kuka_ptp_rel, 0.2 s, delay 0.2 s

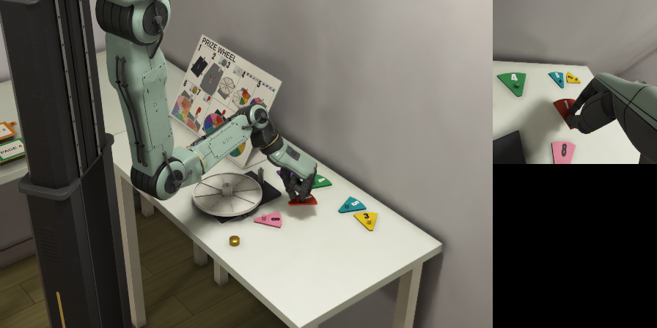R joints -69 -1 95 -35 -79 69, 340 370 75, 1 0 -100, 100 4 1, 0, tips 20 42 149, 22 68 150, 8 53 76, -13 52 67. Torso joints 811. Base. Camera 735 -1331 1367, -25 79 -56, 95 30 0

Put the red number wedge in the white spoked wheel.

PTP_REL {A1 -7.65, A2 0.03, A3 0.29, A4 -1.11, A5 -3.60, A6 4.18}
GRIP(0.1)
